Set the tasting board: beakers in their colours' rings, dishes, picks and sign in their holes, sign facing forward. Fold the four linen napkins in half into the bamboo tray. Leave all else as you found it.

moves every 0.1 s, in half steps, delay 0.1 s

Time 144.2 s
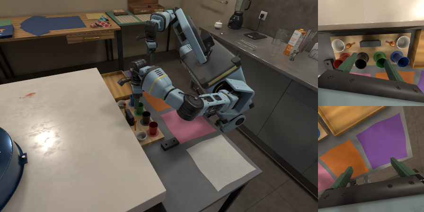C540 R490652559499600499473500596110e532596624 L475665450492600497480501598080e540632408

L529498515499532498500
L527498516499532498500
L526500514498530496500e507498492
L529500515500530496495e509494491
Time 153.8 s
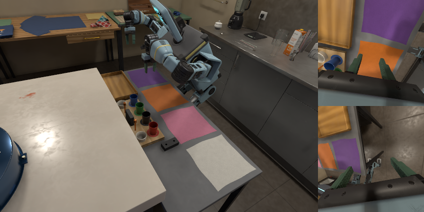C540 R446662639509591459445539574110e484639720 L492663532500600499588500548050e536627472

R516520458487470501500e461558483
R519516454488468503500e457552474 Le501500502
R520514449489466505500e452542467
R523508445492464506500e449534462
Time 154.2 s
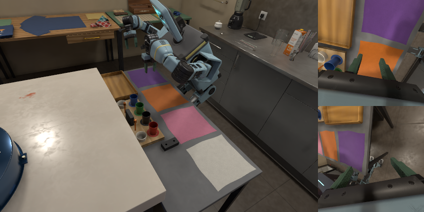C540 R450667630518587454430545556110e476651716 L492663532500600499588500548050e536627472

R525506444494462507500e450522459
R527504444495462509500e450512455
R530502445496462511500e451506450
R531500448500462513500e451500446
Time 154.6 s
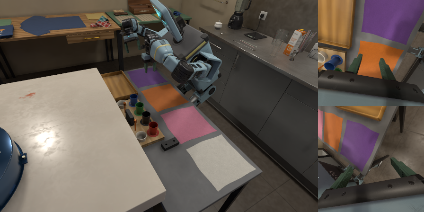C540 R455668618527586456415542531110e464656706 L492663532500600499588500548050e536627472

R531498453500464515500e455492446
R531498457502464514500e460482446
R531498462505464515500e463476449
R528498465506466517500e468470449
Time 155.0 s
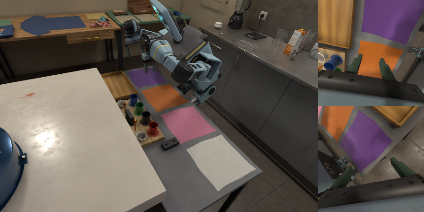C540 R462668607529589465406533505110e454655694 L492663532500600499588500548050e536627472

R525498469508468518500e470466450
R525498473508470518500e476462452
R523500478510472517500e481458454
R518500483510474517500e485458458
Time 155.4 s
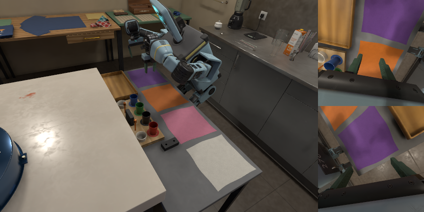C540 R468668600523594477404520482110e448647683 L492663532500600499588500548050e536627472

R516500486510478517500e491458462
R515500489509480516500e493462466
R511500491509482516500e496462467
R508500494509484514500e499464470
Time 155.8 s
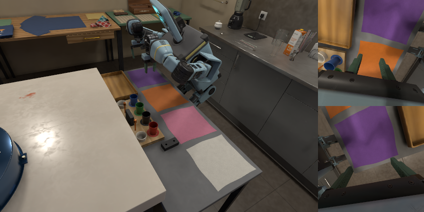C540 R472668596514598488406509466110e445638674 L492663532500600499588500548050e536627472

R507500497509486511500e501466478
R505500497509488511500e500472480
R503500497507490510500
R503500497506492508500e501480484
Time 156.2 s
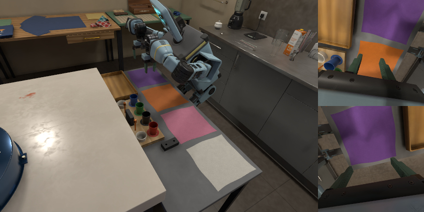C540 R474668595505600496410503456110e445631668 L492663532500600499588500548050e536627472

R502500499505494506500
R502500499502496504500
R500500500501498502500
hold
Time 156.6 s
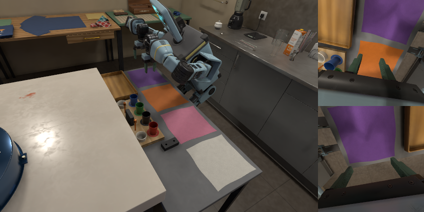C540 R474668595500600500412500452110e446628665 L492663532500600499588500548050e536627472

hold
R500504500500500500496e502496504 L501506506
R501510502500500500488 L500512515
R501516502 L501520526
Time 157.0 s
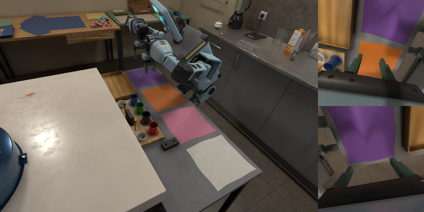C540 R474669595500600500412500452100e446627665 L492664533500600500588500548050e536627472

R501520502500500500487 L502526534
R499524503 L502532543
R500528504500500500484 L503538549
R500534504 L503546558
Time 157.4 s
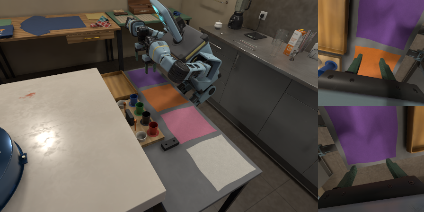C540 R474673595500600500412500452078e445629666 L492670541500600499588500548050e531628475

R501538502500500500483 L502550563
R502538504 L503554560e462516533
R500538504500500500495 L505554553502500499500e469516528
R499544503 L502554539e473522523
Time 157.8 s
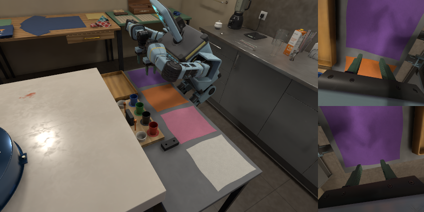C540 R474682596500600500412500452050e444633667 L493681555500600499588500548050e523632483

R501550502 L501554526e480524514
R501550502 L500548515
R500546500 L500544509
R500538500 L499538503
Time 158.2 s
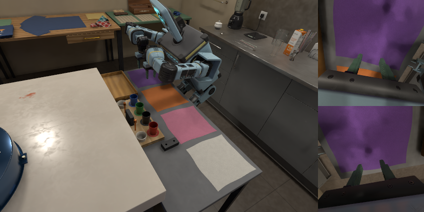C540 R474692597500600500412500452050e443639667 L493693560500600500588500548050e518637487

R500532500 L500532500
R500524500e499506503 L500522500
R500516500 L500516500
R500508500
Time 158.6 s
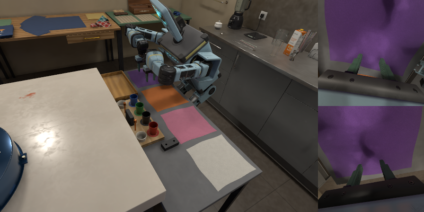C540 R474699597500600500412500452050e443643667 L493699560500600500588500548050e517641487

L502504499
L500500500
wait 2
R500502500 L500502500
R500504500 L500504500
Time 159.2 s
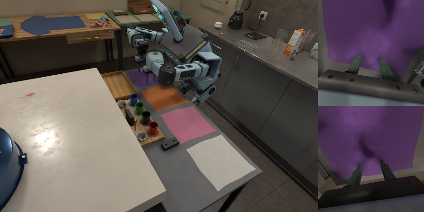C540 R474700597500600500412500452050e443643667 L493700560500600500588500548050e517641487

R502506499 L500506500
R502506499 L500506500
R500506500 L500506500
R500506500 L500506500
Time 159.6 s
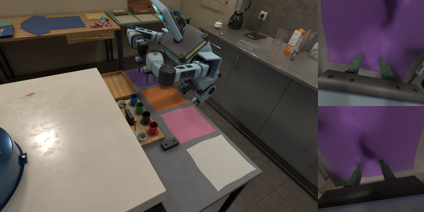C540 R474701597500600500412500452050e443643667 L493701560500600500588500548050e517642487

R500504500 L500506500
R500506500500500500496 L500506500500500500495
hold
hold
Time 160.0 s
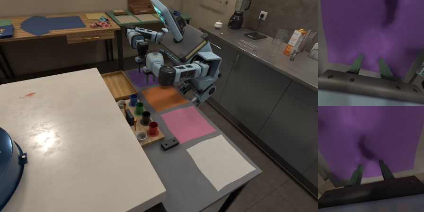C540 R474701597499600500412500452047e442644667 L493701560500600500588500548046e517642487

hold
R501506502500500500493 L500506500500500500495
hold
R498504501500500500496 L500506500500500500495
hold
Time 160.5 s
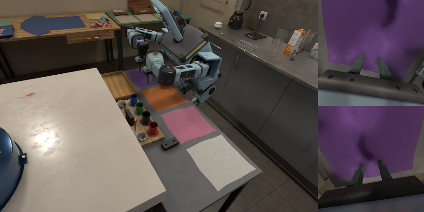C540 R474701597499600500412499452040e443644667 L493701560500600500588500548041e517642487

R498506501500500500495 L499506498500500500495
L499504498
R498506501502500499495 L499506498500500500495
hold
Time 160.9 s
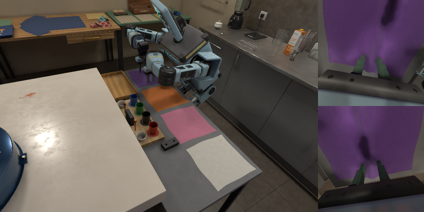C540 R474701597500600499412499452033e443644667 L493701560500600500588500548033e517642487

R498504501500500500495 L499506498500500500495
hold
R501506502502500499496 L499506498499498498495
hold
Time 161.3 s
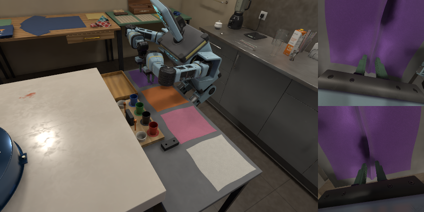C540 R474701597500600499412499452024e443644667 L493701560500600500588500548025e517642487

R501506502500500500494 L500506500500500500495
hold
R500506500502500499496 L502506499500500500495
hold
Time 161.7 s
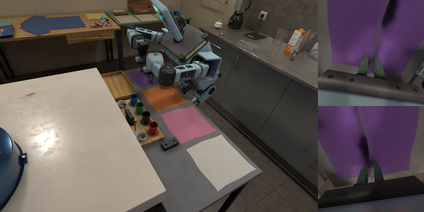C540 R474701597500600499412499452015e443644667 L493701560500600500588500548016e517642487

R498504501500500500496 L499504498499500498497
L499506498
R501506502500500500497 L500506500500500500497
hold
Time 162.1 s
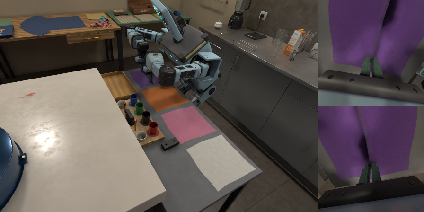C540 R474701597500600499412499452008e443644667 L493701560500600500588500548008e517642487

hold
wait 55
R498500501 L500500500
R498492501 L500492500
R500482500 L499482498
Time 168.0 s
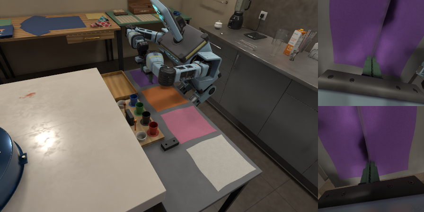C540 R474701597500600500412500452002e443644667 L493701560500600500588500548002e517642487

R501474502 L499474498
R500468500 L500466500
R498462501 L500460500
R498456501 L500456500
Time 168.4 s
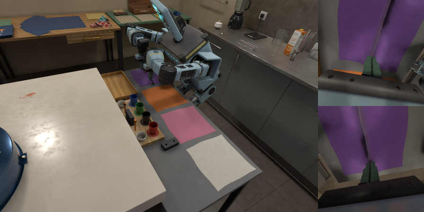C540 R474695597500600499412499452002e443641667 L493695560500600500588500548002e518640487

R499452498 L499454498
R497450497 L498452496
R496452495 L497452495
R495454494 L495452494
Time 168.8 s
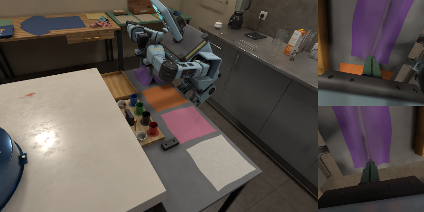C540 R474684596500600499412500452002e444636667 L493684560500600500588500548002e519635487

R492454493 L495454494
R492458493 L495458494
R495462494e506474495 L497462495
R495468494 L496466495e506478504
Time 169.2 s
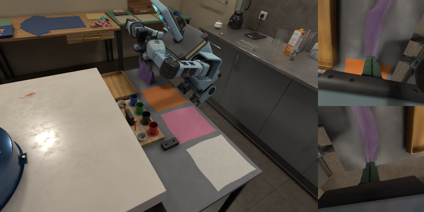C540 R472674595500600499412500452002e444632666 L492674558500600500588500548002e520630487

R496472495 L496470495e506478504
R496476495 L498476496
R497480497 L498482496
R497486497 L498486496
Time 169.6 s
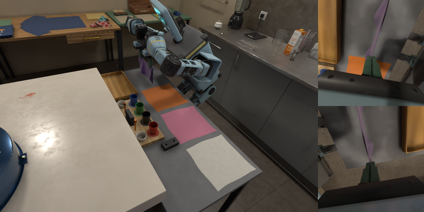C540 R472668594500600499412500452002e445628665 L491668558500600500588500548002e521626487

R497490499 L499490498
R498494501503500501500
R500498500
R500502500500500500500
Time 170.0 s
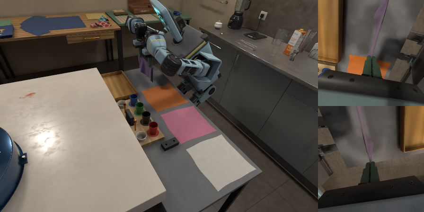C540 R471666593500600500412500452002e446627664 L491666557500600500588500548002e522625487

hold
R500500500
hold
hold
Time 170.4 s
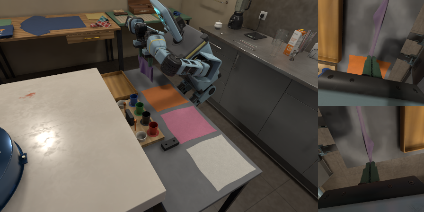C540 R471666593500600500412500452002e446627664 L491666557500600500588500548002e522625487

hold
R496500495 L496498495
R491498489 L491498489498500501500
R484498483501500502500 L483496482
R479496479499500503500 L479496479498500501500
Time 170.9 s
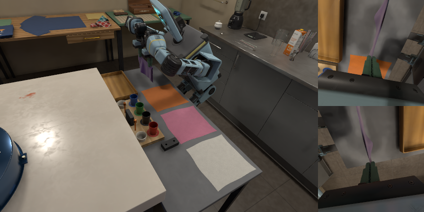C540 R470666592500600500412500452002e445627663 L490666556500600500588500548002e522625487

R474496472 L477496473499500503500
R472494467499500503500 L472494467499500503500
R467494462498500505500 L465492461497500503500
R461492458 L460492457497500503500
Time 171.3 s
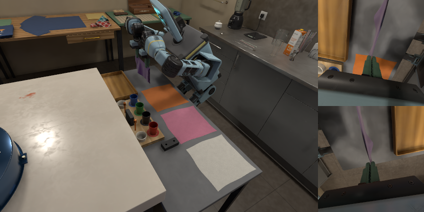C540 R465665586498600499412498452002e444627659 L485665550498600499588502548002e523626485

R457492454497500503500e498494468 L457492454498500505500e512498488
R456492452495500504500e500492467 L456492452498500505500e509496491
R454492453496500506500e499494465 L454492453495500504500e506500495
R452494454498500505500e500498462 L453494456495500504500e501502497
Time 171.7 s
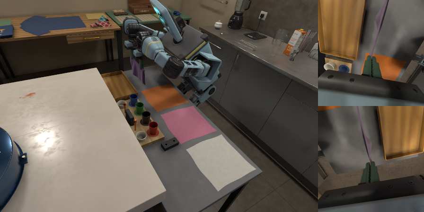C540 R456663576495600497412495452002e444626651 L475663540495600497587506548002e525626483

R451494456498500505500e501498464 L449494457e498502501
R449494457498500505500e500500467 L448496458498500505500e495504504
R447496461495500504500e501500469 L447498461496500506500e493502508
R445498462495500504500 L446498463e492502510
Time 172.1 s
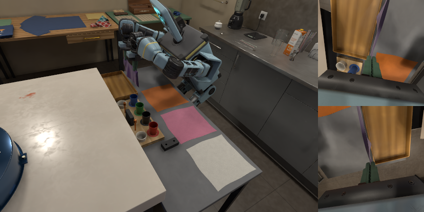C540 R445662567492600496413491452002e444626643 L464662530492600495587509548002e524627483

R444498464496500506500 L443498467498500505500e485502516
R443498467498500505500 L443498467496500506500e484502518
R441500468498500505500 L444500469e480500524
R441502468498500505500 L442500469498500505500
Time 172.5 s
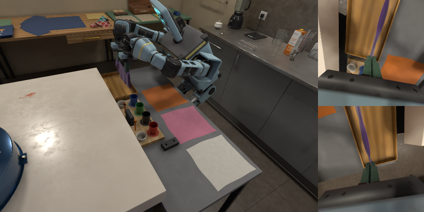C540 R432661559489599494413488452002e445626636 L452661523489599493587513548002e521627487

R441500468496500506500 L439500468496500506500
R443500467496500506500 L442502469496500506500
R444498469 L445502470
R446498470498500505500 L446500470498500505500
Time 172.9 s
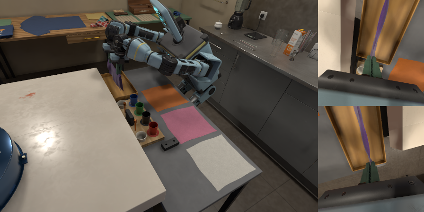C540 R419662552486599493414484452002e446627628 L439661516486599491586516547002e516628493

R450502472496500506500 L448502473498500505500
R455504474495500504500 L453504475498500505500
R464514479497500503500 L463514482496500506500
R475524483498500505500 L474524486
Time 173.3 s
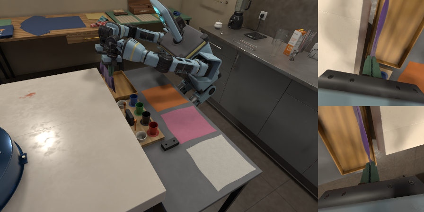C540 R408662546483598491414481453002e449628618 L428662509483598491586519547002e511629503

R484528490498500505500e499508503 L485528491497500503500
R492528497498500505500 L492528497497500503500
R498524501497500503500 L497524499497500503500
R502522499 L500524500499500503500
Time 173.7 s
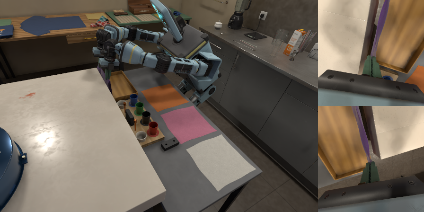C540 R404667543480597490415477453002e449630617 L424667507480597488585523547002e509631503

R500514500498500501500 L500514500
R500510500 L500510500
hold
R500502500
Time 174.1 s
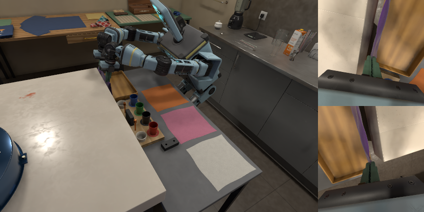C540 R404671543479597488415476453002e447632619 L424671507479597488585524547002e510634501

hold
hold
hold
hold
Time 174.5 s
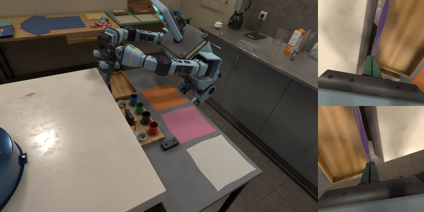C540 R404671543479597488415476453002e447633619 L424671507479597488585524547002e510634501

hold
hold
hold
hold
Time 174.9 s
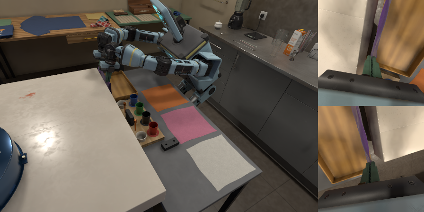C540 R404671543479597488415476453002e447633619 L424671507479597488585524547002e510634501

R503504501501500502500 L503504503499500503500
R505508502499500503500 L504510505
R509514505497500503500 L508514503500500504500
R510516508498500505500 L510516508498500505500
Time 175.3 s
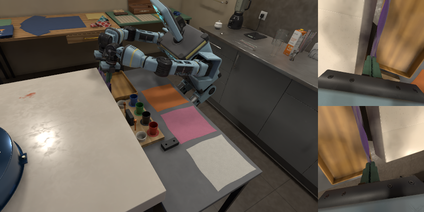C540 R405673543478597488415474453002e447633620 L425673508478597487585526547002e511634499

R515518509496500506500 L515518509496500506500e517502466
R520518511496500506500 L520520511497500508500e521502464
R521520512496500506500e492502535 L521518512497500508500e519500465
R520518511494500507500 L521516512496500506500
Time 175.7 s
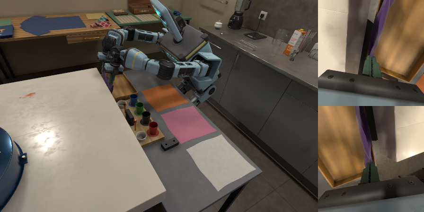C540 R409677546473595485417469454002e444635626 L429677510472595485583531546002e515636492

R520514511495500509500 L520514511497500508500
R521518512497500508500 L520518511497500508500
R520518511495500509500 L518520511495500509500
R518518511495500509500 L518518511495500509500
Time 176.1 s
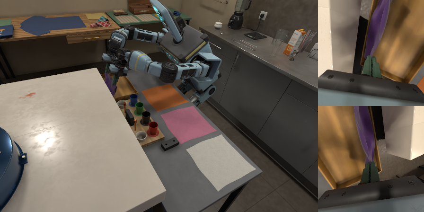C540 R413680548467593482419462455002e443635633 L433681512467593482581538545002e519636486

R518520511495500509500 L520518511495502509500
R520520511494500507500 L519518509495500509500
R520518511495500509500 L519518509495500509500
R520518511495500509500 L518518511495500509500
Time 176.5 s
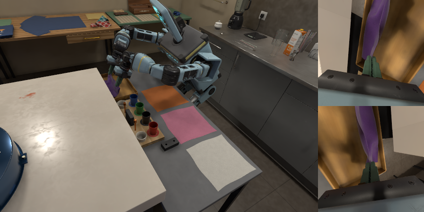C540 R418685550460589478422455457002e442637639 L437685515460589479578545543002e522638482

R520520511495500509500 L521520512495500509500
R518520511495500509500 L520520511495500509500
R519518513495500509500 L520518511495500509500
R521518512495500509500 L518518511495500509500
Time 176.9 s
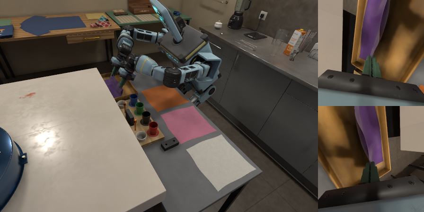C540 R422689553454585475425448459002e441639643 L442689517454585475575552541002e524640479

R520516511495500509500e500502509 L518516511495500509500
R518516510495500509500 L518516510495500509500
R518514510495500509500 L518514510495500509500
R518514510495500509500 L518514510495500509500e502498499
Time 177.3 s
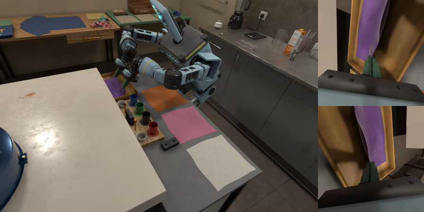C540 R426692555448581472429441461002e441640646 L446692519448581472571559539002e525641477

R515512509495500509500 L518512510495500509500e502498499
R515510509495500509500 L515508509494500507500
R514510507496500506500 L513510505496500506500
R510508507498500505500 L510508507498500505500
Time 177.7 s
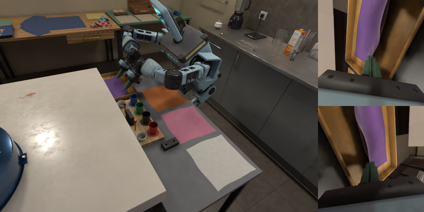C540 R430695557443576469433435463002e440642647 L449695521443576469567565537002e526642477

R506506504 L508506503497500503500
R505504502499500503500 L506504504
hold
hold
